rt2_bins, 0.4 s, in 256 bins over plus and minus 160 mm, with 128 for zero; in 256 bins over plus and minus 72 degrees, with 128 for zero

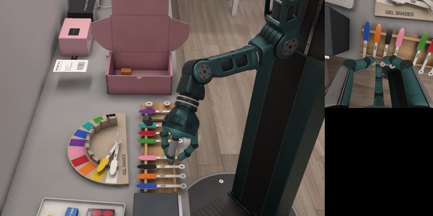R 375 16 80, 16 0 -99, -80 -59 -13, 22, tips 0 -19 152, 17 10 153, -17 10 152. Base. Camera 869 624 897, -46 -62 -64, -82 58 3

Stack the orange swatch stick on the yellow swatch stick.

0 121 148 104 127 142 114 217 128 128 128 128 128 128 128 128 128 128 128 128
